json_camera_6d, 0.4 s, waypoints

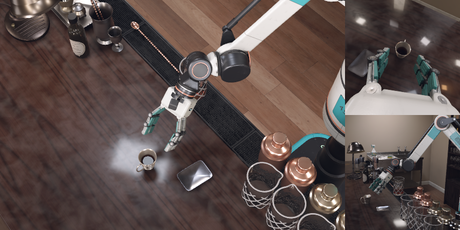R -38 67 1554, -45 83 34, -77 -55 33, 78. Camera 2531, -2 -50 -87
{"arm": {"position": [-0.038, 0.067, 1.554], "rotation": [-0.457, 0.116, -0.882, -0.768, -0.551, 0.326], "gripper": 0.078}}

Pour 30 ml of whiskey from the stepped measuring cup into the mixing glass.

{"arm": {"position": [-0.040, 0.071, 1.556], "rotation": [-0.478, 0.106, -0.872, -0.751, -0.563, 0.344], "gripper": 0.078}}
